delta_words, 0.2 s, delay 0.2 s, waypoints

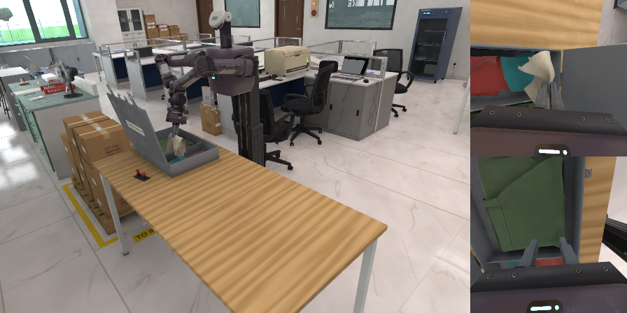R -415 683 1909, 0 100 0, 77 0 64, 40. L -390 657 1641, -19 91 -37, -75 -38 -54, 4. Base. Camera 1674, -2 44 90, 100 5 0

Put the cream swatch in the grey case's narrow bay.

R right 0 tipaway 0 L left 23 down 33 near 27 tipnear 2 cw 1 tipleft 5 close 1 B500500500
